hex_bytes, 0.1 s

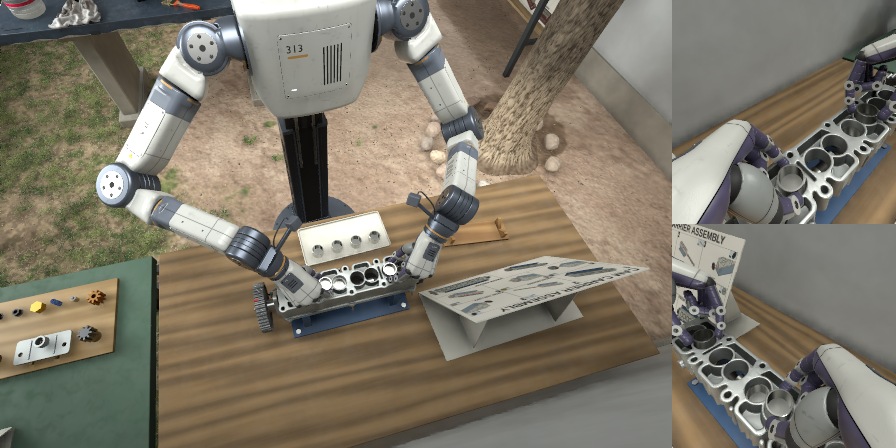R -21 786 274, 41 87 29, 59 0 -81, 18, tips 15 24 124, 14 70 125, 7 45 63, -10 43 56, -22 42 51. L 149 788 314, -50 86 7, 14 0 99, 19, tips 16 -24 124, 15 -69 126, 6 -45 62, -10 -43 56, -22 -42 51. Base. Camera 950, 1 87 49, 100 -1 0

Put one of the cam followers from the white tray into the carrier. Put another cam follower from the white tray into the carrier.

800800800800800800BEB8007D68007FE8268028007F98148027FD80D800800800800800800800800800BDC8028298017FF7D57FF8007FC80C7FF80780D800800800800800800
